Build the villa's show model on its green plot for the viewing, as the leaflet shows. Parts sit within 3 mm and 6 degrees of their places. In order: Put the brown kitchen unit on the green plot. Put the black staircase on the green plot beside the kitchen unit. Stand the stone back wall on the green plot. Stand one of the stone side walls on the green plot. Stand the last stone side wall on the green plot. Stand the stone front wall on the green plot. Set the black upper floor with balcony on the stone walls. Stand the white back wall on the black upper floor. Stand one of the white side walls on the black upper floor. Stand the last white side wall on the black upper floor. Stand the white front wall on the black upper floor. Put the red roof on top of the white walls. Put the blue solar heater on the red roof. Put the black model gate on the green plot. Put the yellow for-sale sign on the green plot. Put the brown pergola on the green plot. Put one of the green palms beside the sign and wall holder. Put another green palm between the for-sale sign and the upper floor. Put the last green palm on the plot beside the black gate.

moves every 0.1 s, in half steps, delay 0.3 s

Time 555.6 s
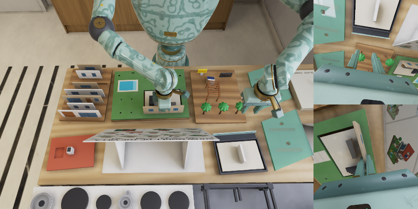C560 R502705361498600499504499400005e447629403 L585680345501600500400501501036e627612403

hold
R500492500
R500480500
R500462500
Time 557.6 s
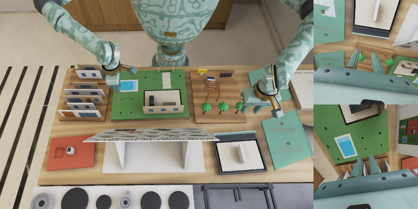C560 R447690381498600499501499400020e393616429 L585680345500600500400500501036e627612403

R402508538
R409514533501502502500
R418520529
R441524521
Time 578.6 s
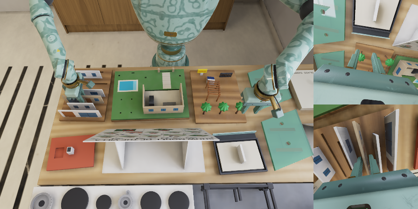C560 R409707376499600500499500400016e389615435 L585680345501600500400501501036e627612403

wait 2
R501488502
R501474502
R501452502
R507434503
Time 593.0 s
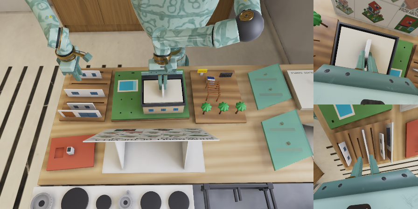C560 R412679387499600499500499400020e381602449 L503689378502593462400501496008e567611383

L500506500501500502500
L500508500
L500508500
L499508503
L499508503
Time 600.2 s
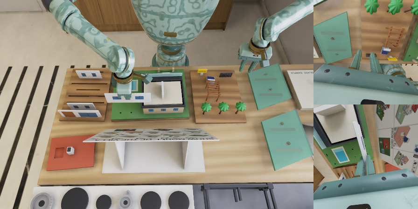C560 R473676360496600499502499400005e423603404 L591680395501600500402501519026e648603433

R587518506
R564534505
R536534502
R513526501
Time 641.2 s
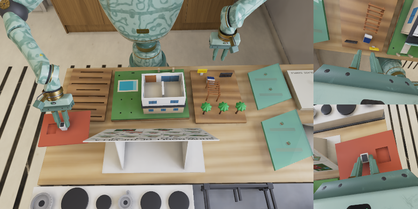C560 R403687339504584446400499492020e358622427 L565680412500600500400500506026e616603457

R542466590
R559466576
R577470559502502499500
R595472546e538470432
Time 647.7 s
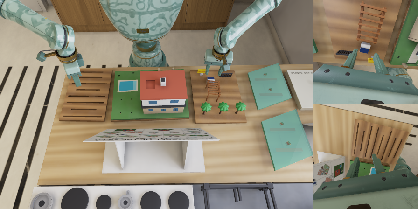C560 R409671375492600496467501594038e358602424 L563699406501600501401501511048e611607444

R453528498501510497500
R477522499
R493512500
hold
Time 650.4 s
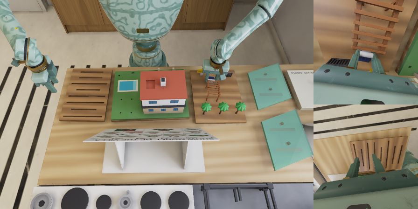C560 R389679374500600499488501599038e351606433 L563714407501600501401501512033e608614439

L498410501500498500500e518460529
L497402499500496500500
L493404497502496499500
L489412498502496499500
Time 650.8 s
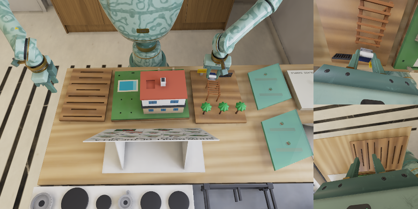C560 R389679374500600499488501599038e351606433 L563701406501600500401501512033e612607445

L481436494
L470460489502498499500
L449470479502496499500
L431476470500496500500
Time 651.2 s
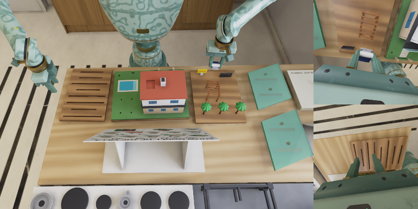C560 R389679374500600499488501599038e351606434 L561683406501600500400501509033e613603449

L416474463501496502500
L411472462499496503500e441480414
L409472463498496501500
L409472463498496501500
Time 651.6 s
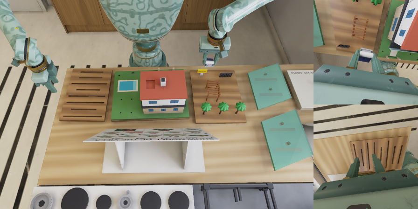C560 R389679374499600499488501599038e351606433 L548674400502600501400501506033e605599433

L406472462501496502500
L407472460501496502500
L407470460498496501500
L409472463498496501500
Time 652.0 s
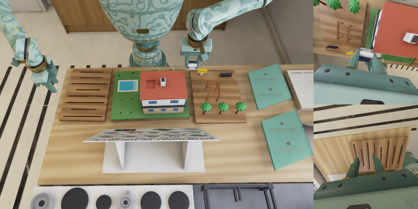C560 R389679374499600499488501599038e351606433 L531669392501600501400501504033e594596419

L412472463498496501500
L415474464498496501500
L428478469
L445488477498498501500
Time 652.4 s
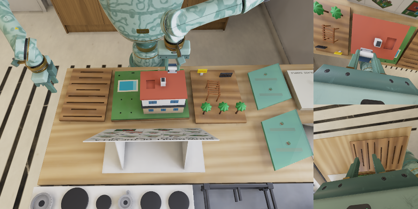C560 R389679374499600499488501599038e351606433 L507662382501600501400501500033e571593404

L463510484498498501500
L479536490500498500500
L488558494
L493566497498498501500
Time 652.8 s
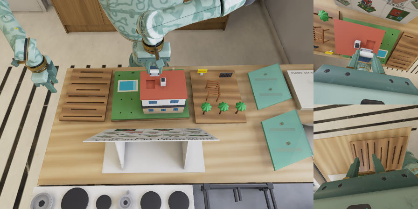C560 R389679374499600499488501599038e351606434 L493659376501600501400501498033e558593399

L497552499
L500532500
L501514502
hold
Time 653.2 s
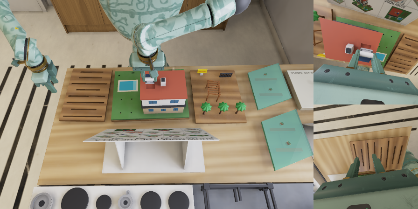C560 R389679374500600499488501599038e351606434 L490670374501600501400501496033e556599398

hold
L501500502
L503504501
L503508501
L503508501
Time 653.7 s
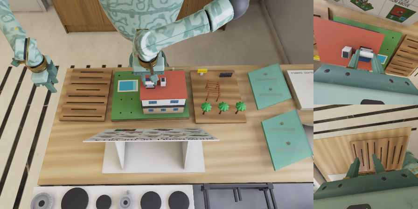C560 R389679374500600499488501599038e351606434 L490674374501600500400501496033e555602398

L503508501
L500510500
L500510500
L500506500
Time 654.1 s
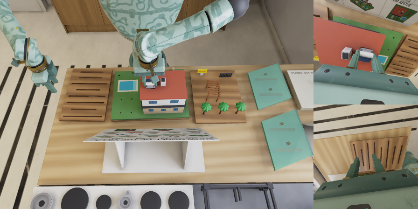C560 R389679374500600499488501599038e351606434 L490676374501600500400501496033e556603398

hold
hold
L501500502500500500515
hold
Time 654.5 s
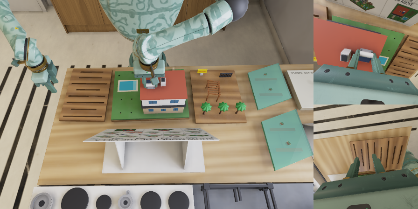C560 R389679374500600499488501599038e351606434 L490678374501600500400501496034e555604398

hold
hold
L498494501
L498484501
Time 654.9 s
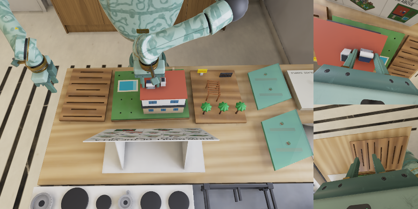C560 R389679374500600499488501599038e351606434 L491678374501600500400501496049e555604398

L501468502
L504446502
L515438507500504500500
L537448516500510500500
L560470527500518500500
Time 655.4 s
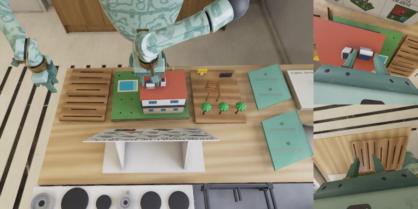C560 R389679374500600499488501599038e351606434 L490674374501600500400501496049e556602398

L583492535500530500500
L594510542500540500471
L597522543502546499500
L596528541502548499500
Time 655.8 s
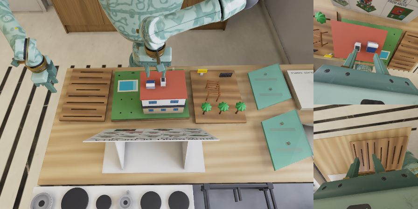C560 R389679374500600499488501599038e351606434 L498664378500600500400500504049e565594401

L594530542502548499500
L596530541501548497500
L597530543499548498500
L597530543500548500500e566504576
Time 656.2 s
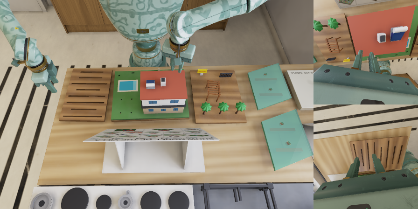C560 R389679374500600499488501599038e351606434 L519668387500600500407500537020e584594411

L594530542502548499500e562504579
L593530540502548499500e555516584
L593532540502548499500e557528597
R500498500 L593532540499546498500e545536600
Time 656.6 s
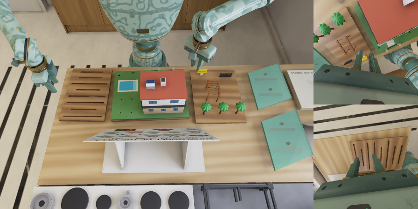C560 R389679374500600499488501599038e351606433 L543675397500600500430500572020e604596431

L594538542499548498500e536534602
L589546538501548497500e525526590
L580556532501546497500
L570568527500542500500
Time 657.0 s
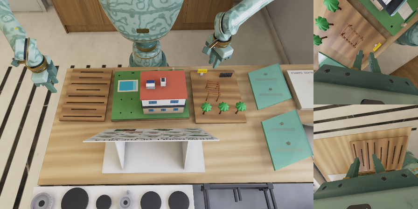C560 R389679374500600499488501599038e351606434 L564683407500600500461500592020e615603454

L548574520500530500500
L529566514501518497500
L513548505
L503528501500502500500
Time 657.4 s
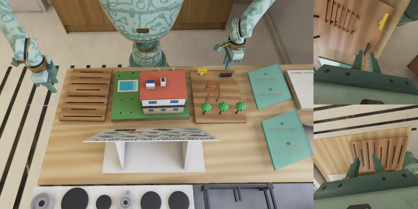C560 R389679374500600499488501599038e351606434 L579694413500600500490500600020e617606464

hold
hold
hold
hold
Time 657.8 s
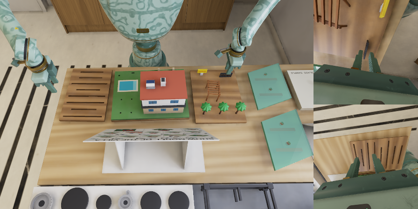C560 R389679374500600499488501599038e351606433 L583706415501600501499499600020e616607461

L498514501
L499530503
L501536502498498501500e495516486
L500534500e497518492
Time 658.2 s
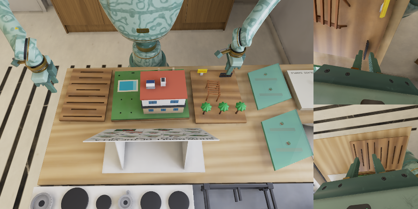C560 R389679374500600499488501599038e351606433 L583706415501600501498499600020e616607461

L498522501500500500500
L498508501
hold
hold
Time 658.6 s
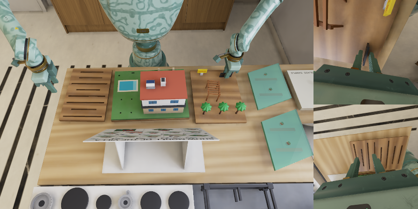C560 R389679374499600499488501599038e351606433 L583714415501600501498499600020e615611457

L500498500500500500481
hold
L500500500
hold
L501500502
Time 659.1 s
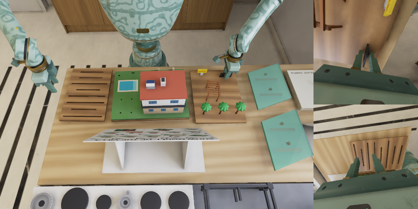C560 R389679374500600499488501599038e351606434 L583714415501600501498499600004e615611457

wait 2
L501488502
L498472501
L493450500
L482434502
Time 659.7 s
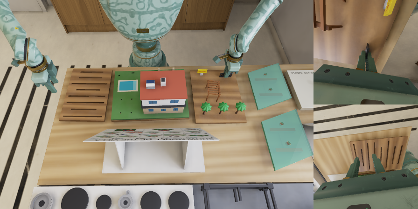C560 R389679374500600499488501599038e351606433 L583713415501600501498499600005e615611458

L457432505
L431438506501500497500
L410456503
L400478506502498499500
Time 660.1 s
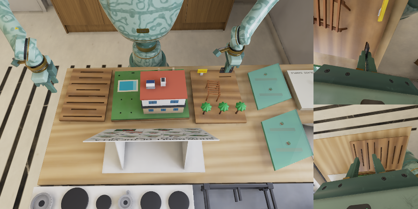C560 R389679374500600499488501599038e351606433 L580702415501600500498500600005e617608462

L395492506502498499500e473510407
L395500506
L395502506499500498500
L395504509
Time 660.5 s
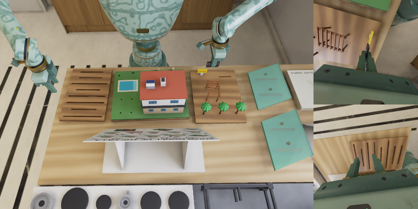C560 R389679374499600499488501599038e351606433 L557694416503600501497499600005e613609448

L395506506500500500500
L395508506502500499500
L397514505
L401524507499498498500
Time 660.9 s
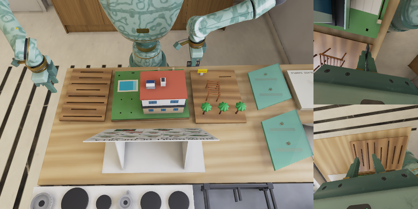C560 R389679374499600499488501599038e351606433 L534696418505600500497500600005e598616425

L417536506
L439544506500500500500
L468540503
L488530501
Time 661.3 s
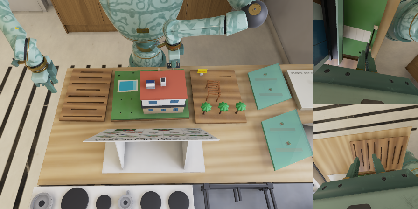C560 R389679374499600499488501599038e351606433 L514700418507600500496500600005e582623412

L498514501
hold
hold
hold
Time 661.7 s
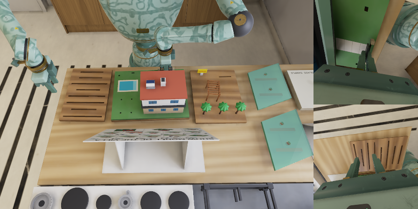C560 R389679374499600499488501599038e351606433 L508708419506600501496500600005e572631409

L499500503
L499502506
L500502507
L500502510
L501504512
L501504509
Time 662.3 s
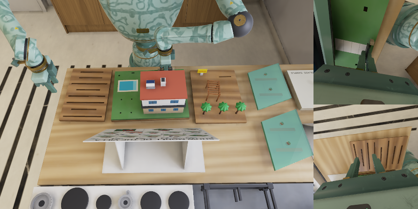C560 R389679374500600499488501599038e351606433 L507708420506600500496500600005e572631410

L501506504
L498508501
L497506499499500503500
L500504500
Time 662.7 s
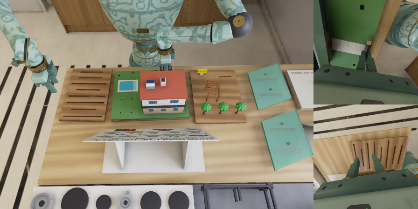C560 R389679374500600499488501599038e351606433 L508709421506600500496500600005e572632410

L500506500499500506500
L501510502500500507500
L503510501500500507500
hold
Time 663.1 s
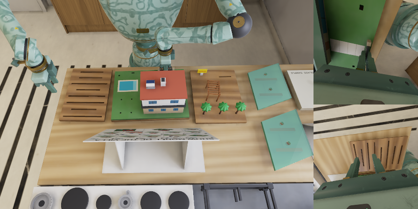C560 R389679374500600499488501599038e351606433 L507710421505600500496500600005e572633411

hold
hold
L500500500500500500514
hold
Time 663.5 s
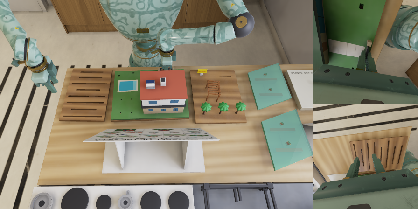C560 R389679374500600499488501599038e351606433 L508712421501600500496500600005e575634413

hold
hold
L501494502
L501484502
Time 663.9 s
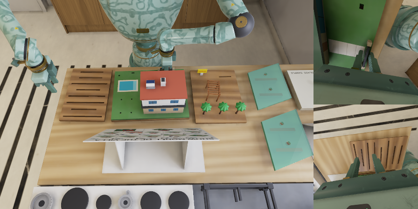C560 R389679374500600499488501599038e351606433 L508712421501600500496500600019e575634413

L500470500
L500454500
L510450500
L530454498
L555466496
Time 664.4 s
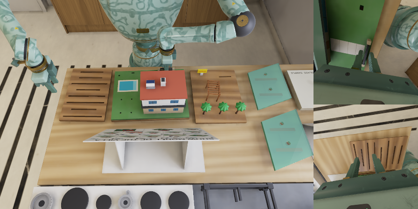C560 R389679374500600499488501599038e351606433 L508708421501600500496500600019e576631411

L579476494500502500500
L590486494
L596492492
L598498494
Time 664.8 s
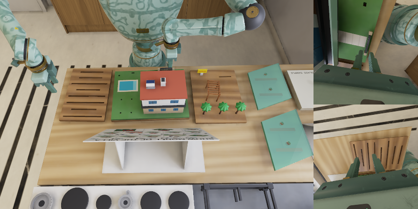C560 R389679374500600499488501599038e351606433 L517698421501600500496500600019e588622417

L598502494499502498500
L588510493
L576516494
L553520495
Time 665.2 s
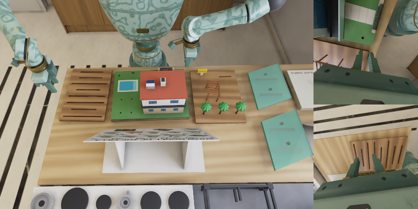C560 R389679374500600499488501599038e351606434 L538697419500600500497500600019e605615434

L528522498
L512516499
L503506501
hold
